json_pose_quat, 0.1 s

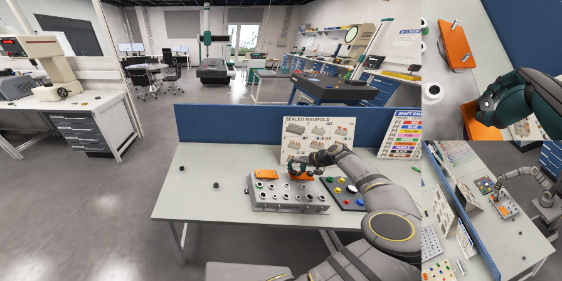R 519 -225 105, 0 -1 -100, 84 55 -1, 22, tips 12 20 105, 20 55 106, 5 53 105. Base. Camera 26 162 639, 81 4 -59, 5 -100 0
{"arm": {"position": [0.519, -0.225, 0.105], "rotation": [0.000, -0.476, -0.880, 0.003], "gripper": 0.022, "thumb": [0.012, 0.020, 0.105], "index": [0.020, 0.055, 0.106], "middle": [0.005, 0.053, 0.105]}, "base": [0.000, 0.000, 0.000]}

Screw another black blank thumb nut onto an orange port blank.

{"arm": {"position": [0.519, -0.226, 0.104], "rotation": [0.001, -0.691, -0.723, 0.003], "gripper": 0.007, "thumb": [0.014, 0.031, 0.102], "index": [0.020, 0.049, 0.104], "middle": [0.005, 0.051, 0.104]}}
